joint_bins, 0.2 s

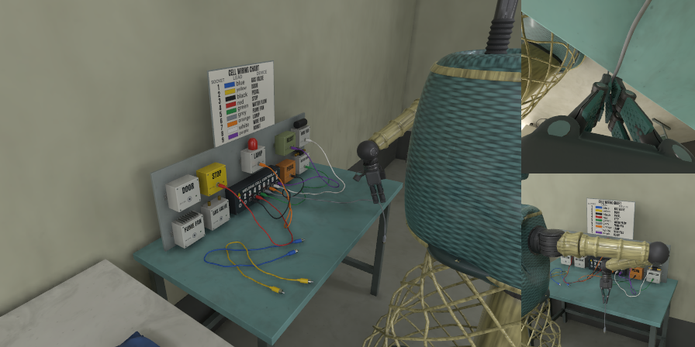R joints 88 74 56 132 -105 -77 40, 385 -368 68, -28 -9 -95, 35 -94 -1, 4. Torso joints 753. Base. Camera -26 972 775, 58 -71 -40, -79 -61 -3

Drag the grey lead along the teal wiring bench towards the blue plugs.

134 130 141 132 139 113 120 0 129 128 128 128
